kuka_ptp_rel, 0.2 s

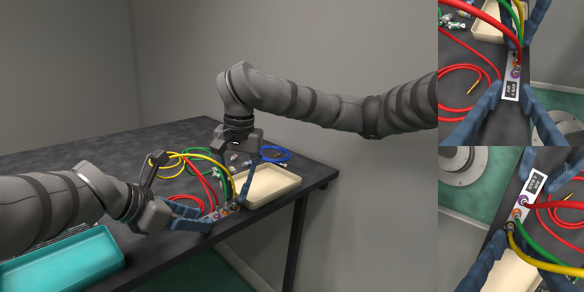R joints 40 51 -42 114 115 -135 -5, 461 -296 50, 0 -1 -100, 98 21 0, 14. L joints 79 3 -112 61 -40 53 -106, 499 -202 25, -31 -75 -59, -92 38 0, 27. Camera 234 183 396, 46 -80 -39, -86 -50 1

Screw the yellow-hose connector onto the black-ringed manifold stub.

R: PTP_REL {A1 -1.34, A2 -1.12, A3 2.18, A4 -0.39, A5 0.41, A6 -1.90, A7 -11.79}
L: GRIP(16.9)
